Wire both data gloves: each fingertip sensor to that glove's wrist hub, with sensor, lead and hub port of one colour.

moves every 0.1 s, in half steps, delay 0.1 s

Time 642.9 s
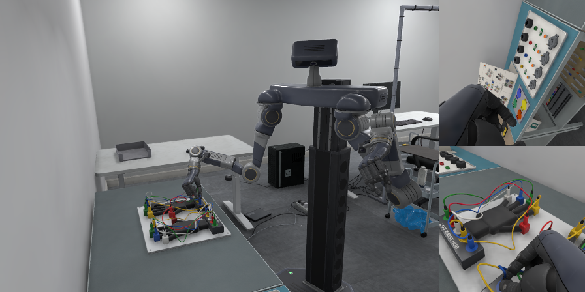C514 R466650606539586467435500424000t517538625i517554626m507544569r490541561l478540555e532631632 L614591470523577440593500537011t515472624i515434626m506457574r490460566l478461560e659616522

R506502500t499510497m500500501r500500501l501500501
R506498500
R504498502t501511497i502489496
R504498502t501512497i502487496
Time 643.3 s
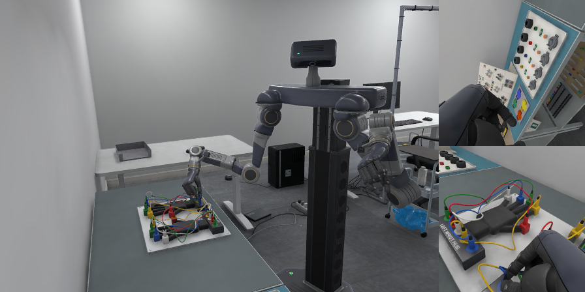C514 R467650606539586467435500424000t515538625i516554626m507544569r490541562l479540556e532631632 L614591470524577440593500537011t515472624i515434626m506457574r490460566l478461560e659616522

Rt501513496i502486495m500500499r500500499l500500499
Rt502513495i503484494m500500498r500500498l500500498
Rt502514495m500500497
Rt501506497i501492497m499500500r499500500l501500500
Rt501491500i499508500m500500504r500499503l501499502
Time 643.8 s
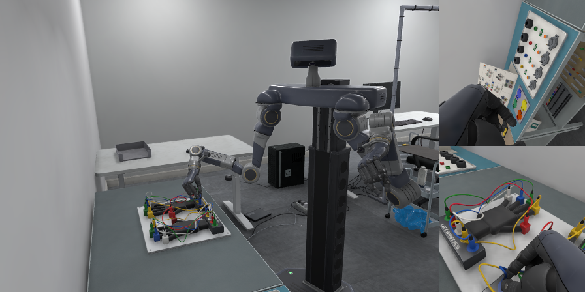C514 R467650606539586467435500424000t514539625i517555626m507544568r490541560l479540554e532631632 L614591470524577440593500537011t515472624i515434626m506457574r490460566l478461560e659616522

Rt500481500i498520500m500500506r500499505l500499504
Rt501480500i499520499m500500502r500499505l500499504
Rt500487500m500500502r500500502l500500503
Ri500508499m500500502r500500501
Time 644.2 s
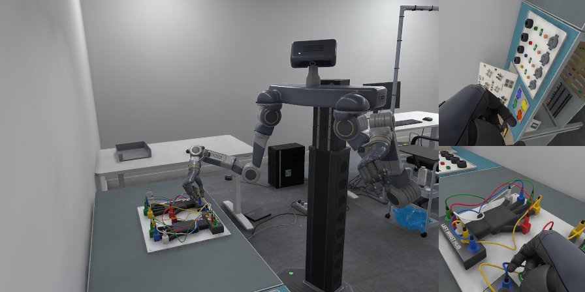C514 R467650606539586467435500424018t515524625i515570626m506544572r490540565l479539558e533631632 L614591470524577440593500537011t515472624i515434626m506457574r490460566l478461560e659616522

Rt500499500i500505499r500500501
hold
hold
R499498501i499501500
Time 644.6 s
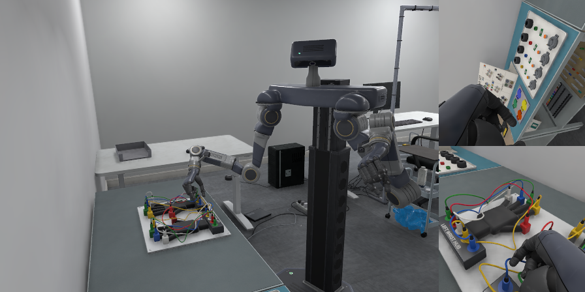C514 R467650606539586467435500424026t515519624i515576624m506543574r490540566l479539560e533631632 L614591470524577440593500537011t515472624i515434626m506457574r490460566l478461560e659616522

R494488505i499500501
R489472512
R483452520501500504500
R481436527505498509500i500499500
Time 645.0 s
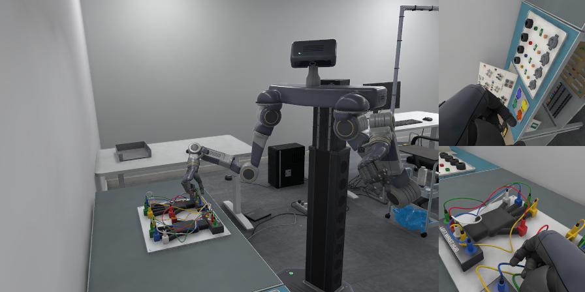C514 R465645607539586467435500424026t515519624i514577625m506543574r490540566l479539560e530630632 L614591470524577440593500537011t515472624i515434626m506457574r490460566l478461560e659616522

R490428533515498516500i500498500
R501428537521496524500
R506434537523496528500e485494519
R509440535523496528500e492496536
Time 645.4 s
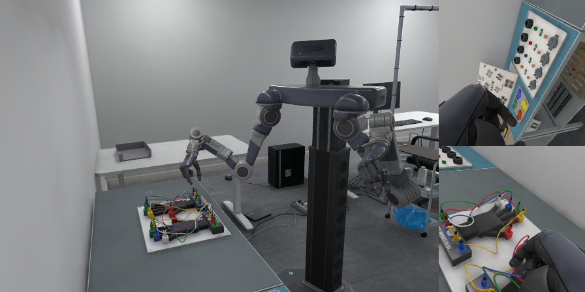C514 R463630615526594479437500422025t515519624i515575625m506543574r490540566l479539560e523628633 L614591470524577440593500537011t515472624i515434626m506457574r490460566l478461560e659616522

R512446535523496528500e496496549
R515448535523496528500e499496552
R517450533521494529500e500494551
R515452532521494529500e500492548
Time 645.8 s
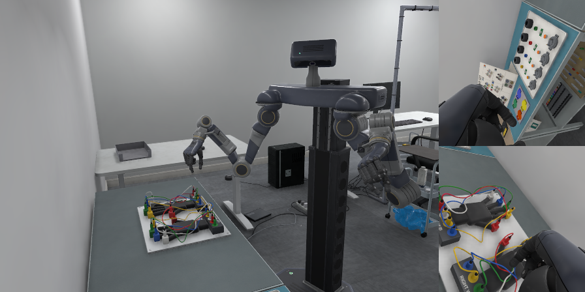C514 R465618623504600497439500421025t515519624i515575625m506543574r490540566l479539560e522627642 L614591471524577440593500537011t515472624i515434626m506457574r490460566l478461560e659616522

R515454532521496529500e499492544
R517454533521496529500e498490540
R517454533521496529500e499490535
R517454533521496529500e501490534
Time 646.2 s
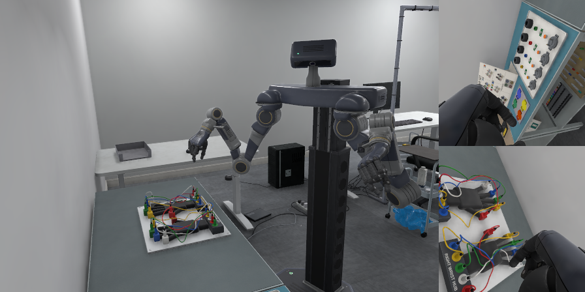C514 R467608631481597513442500418025t515519624i515575625m506543574r490540566l479539560e522625652 L614591470524577440593500537011t515472624i515434626m506457574r490460566l478461560e659616522

R517454533521496529500e505488539
R515456532521496529500e509488546
R515458529518496529500e512488546
R516462526517496528500e515490540
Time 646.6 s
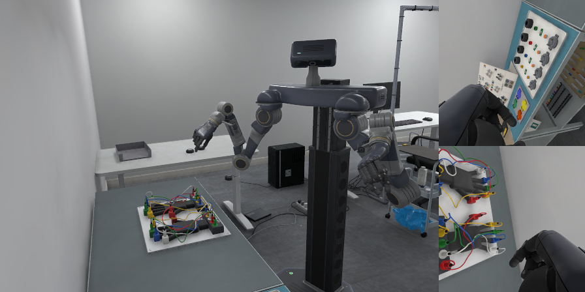C514 R469598638459587527445500417025t515519624i515575625m506543574r490540566l479539560e524623661 L614591470524577440593500537011t515472624i515434626m506457574r490460566l478461560e659616522

R510470520514496522500e514490531
R508478515511498515500e510492520
R505488509e505496512
R503496503501500501500
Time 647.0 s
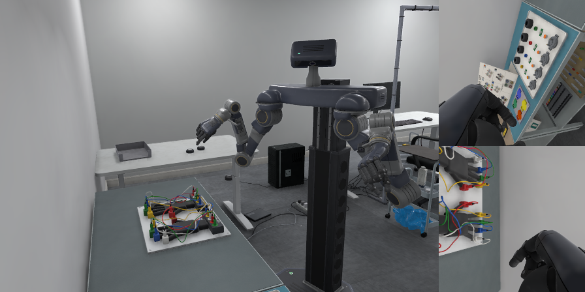C514 R471592642446577534446500416025t515519624i515575625m506543574r490540566l479539560e526621668 L614591470524577440593500537011t515472624i515434626m506457574r490460566l478461560e659616522

hold
hold
R492506488495502494500t500508500i500491500
R482514473492506488500t500503500i501497500
R470522457487508482500t501511498i502489498m500500498r500500498l500500498e473486503
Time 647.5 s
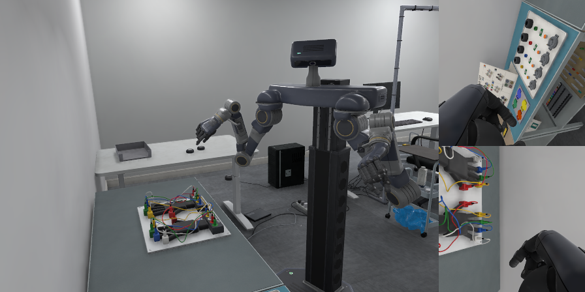C514 R470592641447578534446500416023t515520624i515573625m506543574r490540566l479539560e526620668 L614591471524577440593500537011t515472624i515434626m506457574r490460566l478461560e659616522

R460526447483510478500t500504500i500494500m500500501r500500499l501500500e469482504
R457530440481510476500i500497500m500500501r500500501e463484485
R454532434480510475500t499501501i499499501r500500501l500500501e461490471
R453534429480512475500t500499500i500499500e462492467
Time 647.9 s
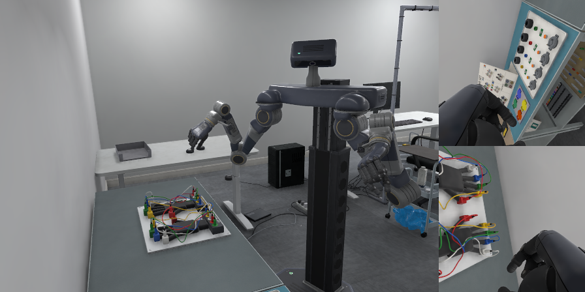C514 R463598630463589527440500420012t515528624i515565625m506543574r490540565l479539559e518617667 L614591470524577440593500537011t515472624i515434626m506457574r490460566l478461560e659616522

R452534428479512476500t501510497i501489497m500500498r500500498l500500499e467492466
R452534428476512476500t500502500i500498500m499500500r500501500l501500500
R449536428476512476500t501508498i501493498m500500499r500500499l500500499
R449536428477512477500t501514496i502487496m500500497r500500497l500500498
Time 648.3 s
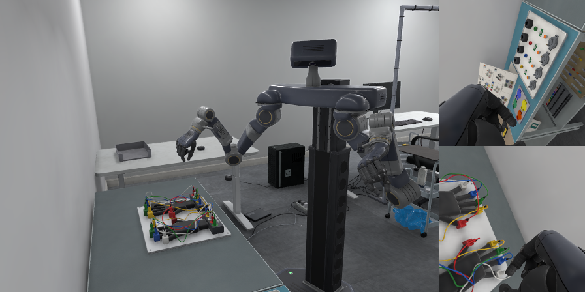C514 R452606613484598515433500426003t516533623i516559624m506543573r490540565l479539559e510615659 L614591470524577440593500537011t515472624i515434626m506457574r490460566l478461560e659616522

R450536426476512479500t500501500i500499500m500500501r500500501l500500501
R450538426474512480500t499493502i499508502l500500501
R449540428474512480500m500500502r500500502
R452540428473512479500
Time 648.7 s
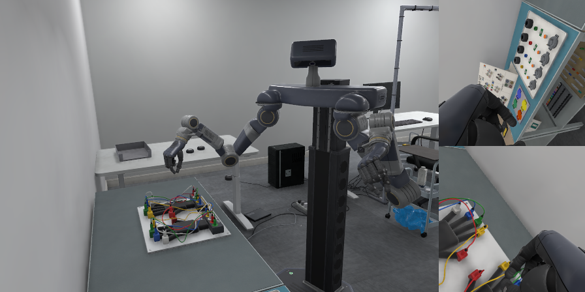C514 R441615595503600498426501432000t516536623i516557624m506543574r490540566l479539559e505613650 L614591470524577440593500537011t515472624i515434626m506457574r490460566l478461560e659616522

R452540428473512481500i499502501
R452542428473512481500
R453544429473512481500
R456546430471512483500
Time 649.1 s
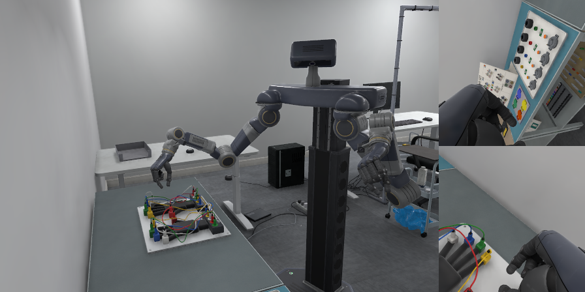C514 R431624578518596478421501439008t515531624i515563625m506543574r490540566l478539559e501611641 L614591470524577440593500537011t515472624i515434626m506457574r490460566l478461560e659616522

R457550428471514483500
R463554429473514484500
R471558432474512489500
R485560441479510492500
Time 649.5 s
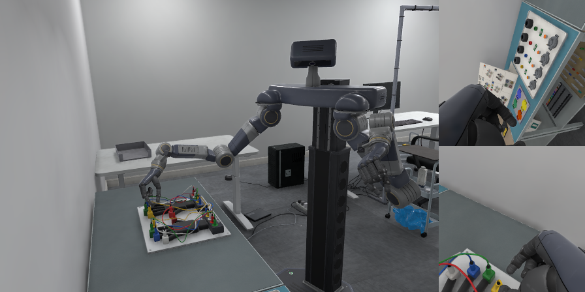C514 R422636561529586457416502446008t515531624i515563626m506543574r490540566l478539559e497608631 L614591470524577440593500537011t515472624i515434626m506457574r490460566l478461560e659616522

R500558452488506495500
R508546464493504498500
R511532477
R508518491
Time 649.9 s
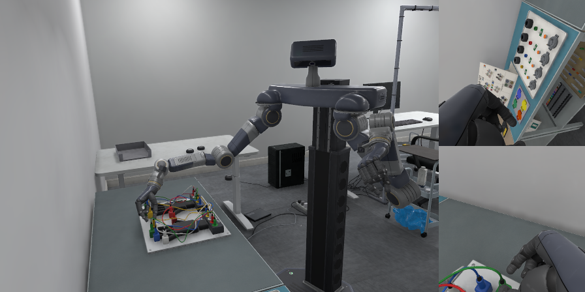C514 R421648549531579447413501450008t515531624i515563626m506543574r490540566l478539559e497606623 L614591470524577440593500537011t515472624i515434626m506457574r490460566l478461560e659616522

hold
hold
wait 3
R501496501
hold
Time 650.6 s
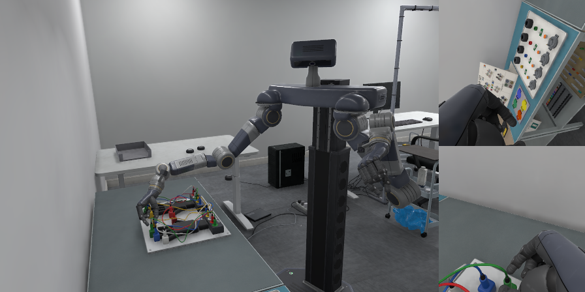C514 R422650547531579447413500451008t515531624i515563626m506543574r490540566l478539559e498607622 L614591470524577440593500537011t515472624i515434626m506457574r490460566l478461560e659616522

R501496501
hold
hold
R501500501t500503500i501495500
R503502503t500504500i501494500
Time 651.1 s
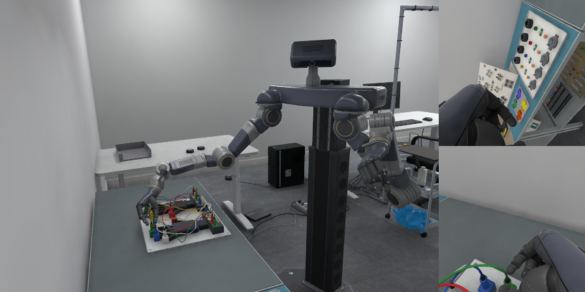C514 R422650547531579447413500451008t515531624i515563626m506543574r490540566l478539559e498607622 L614591470524577440593500537011t515472624i515434626m506457574r490460566l478461560e659616522

Ri501494500
Rt500504501i501494500
Ri500498500
R503500500501500501500t500504500i500500499
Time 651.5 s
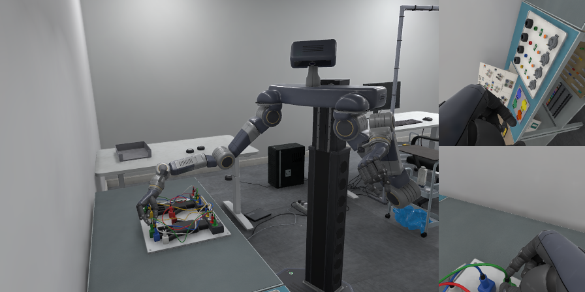C514 R422650547530579447413500451001t515535624i516557626m506543574r490540566l478539559e498607622 L614591470524577440593500537011t515472624i515434626m506457574r490460566l478461560e659616522

R503500500512500508500t500506499
R503500497521500511500t500505498i501493498
R503506497515498508500t500507497i501488497m500500498r500500498l501500498
R503510500t500506498m500500497r500500497
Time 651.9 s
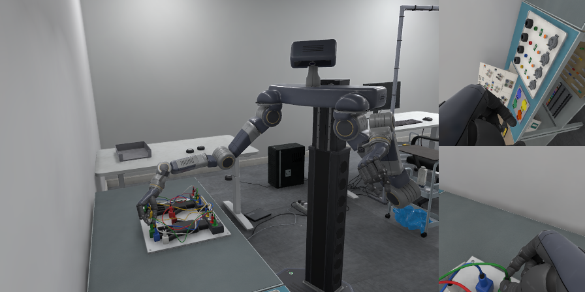C514 R422650547527583451413500451000t516538625i516558625m506543574r490540566l478539559e499608622 L614591470524577440593500537011t515472624i515434626m506457574r490460566l478461560e659616522

R503516503503500500500t500507498i501491498m500500497l501500497
R504518504t500509498i501493498m500500497r500501498l500501498
R504518504r500501498
hold
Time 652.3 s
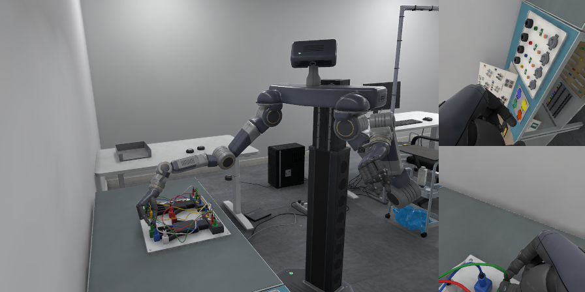C514 R421651547525586455413500450000t516536625i516554626m506543571r490540563l479539557e498607622 L614591470524577440593500537011t515472624i515434626m506457574r490460566l478461560e659616522

R505518503
hold
hold
R505510503
R503502503
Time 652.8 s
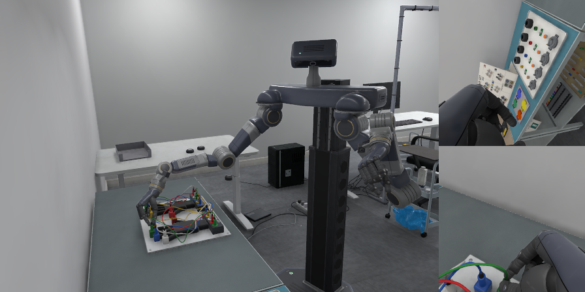C514 R421651547525586455413499450000t516537625i516554626m506543569r490541562l479540556e498607622 L614591470524577440593500537011t515472624i515434626m506457574r490460566l478461560e659616522

R503498503
R503494503
R503494503497500500500t499508497i501491497
Rt500509496i502490496m500500498r500500499l500500499
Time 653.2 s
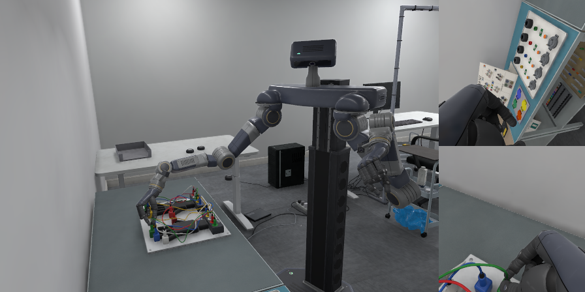C514 R422650547526586456413500450000t515537625i516555626m506543569r490541562l479540556e498607622 L614591470524577440593500537011t515472624i515434626m506457574r490460566l478461560e659616522

Rt500509497m500500497r500500497l500500498
Rt501509497i502489496m500500497
Rt501507498i501491497
Rt500503499i500497499m500500501r500500501l500500501
Rt500499500i500501500m500500502
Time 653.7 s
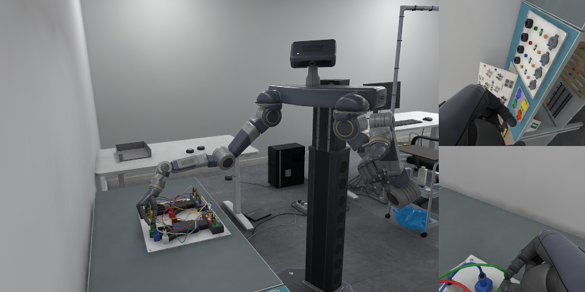C514 R422650547526586455413500450000t514537624i516555626m506544566r490541559l479540554e499608622 L614591470524577440593500537011t515472624i515434626m506457574r490460566l478461560e660616522

R501496501t500498500i500502500r500500502
Rt500497500i500503500
Rt500496500i499504500
Rt501488500i499513500m500500502r500500502l500500502
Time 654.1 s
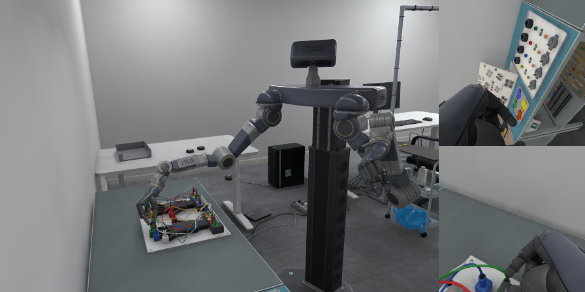C514 R422650547526586455413500450001t514535624i516557626m506544568r491541561l478540555e499607622 L614591470524577440593500537011t515472624i515434626m506457574r490460566l478461560e659616522

Rt501485500i499517500l501499503
Rm500500502
Rm500500502r500500502l500499502
Ri500502500m500500502l500500502
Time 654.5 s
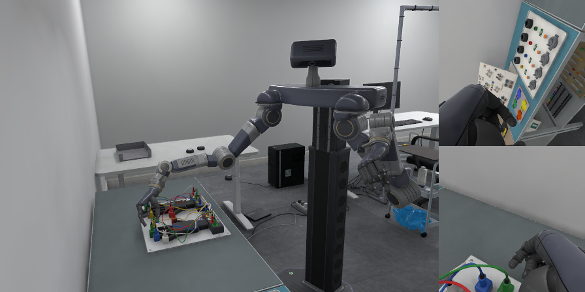C514 R422650547526586455413500450023t515521624i515574626m506544571r491541563l479539558e499607622 L614591470524577440593500537011t515472624i515434626m506457574r490460566l478461560e659616522

Rm500500503r499500502
R500498503
R498488507r500499501
R495472515m500500501
R494456527503500503500r500500501
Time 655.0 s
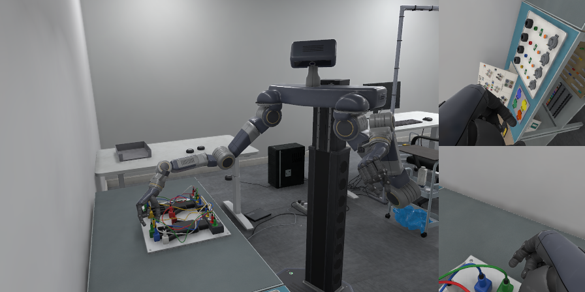C514 R421649548526585455413500450025t515519624i515575626m506543574r490540565l479539560e498607622 L614591470524577440593500537011t515472624i515434626m506457574r490460566l478461560e659616522

R496444538507498505500
R508440554514494506500e495500539
R525438567521490511500
R537442574523488514500
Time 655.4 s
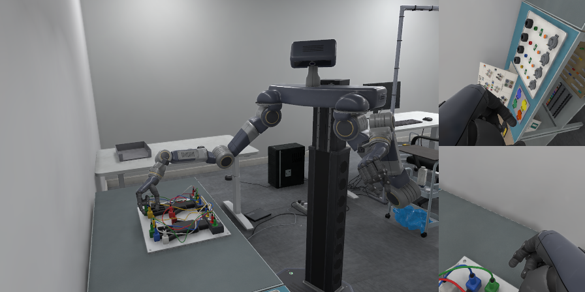C514 R421638556523589460414500449025t515519624i515575626m506543574r490540566l479539560e497607628 L614591470524577440593500537011t515472624i515434626m506457574r490460566l478461560e659616522

R543446575525488516500
R545452575526486517500
R547454576524486518500
R548456578524488518500
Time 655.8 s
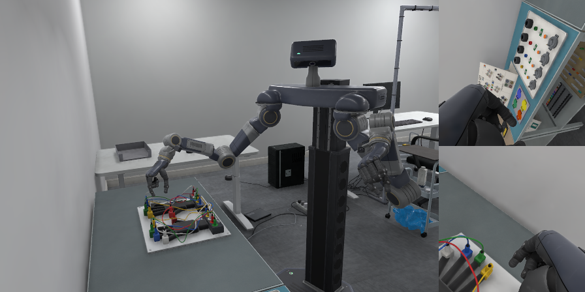C514 R428628571516596477418499443025t515519624i515575626m506543574r490540566l479539560e500611638 L614591471524577440593500537011t515472624i515434626m506457574r490460566l478461560e659616522

R549456579524488518500
R551458578523486517500e515506543
R551460578524486518500e517504543
R552462577523486520500e519506539
